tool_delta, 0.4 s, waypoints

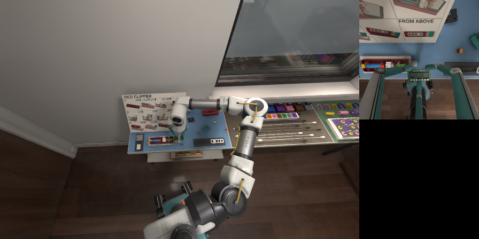R -9 927 391, 0 100 -1, 89 -1 -46, 43, tips 0 -27 199, 24 12 199, -26 15 200. Base. Head -22 60. Camera 1009, 0 87 49, 100 0 0

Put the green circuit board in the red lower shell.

R459415500499499500486t500500501i499502500m504497499 B500500500
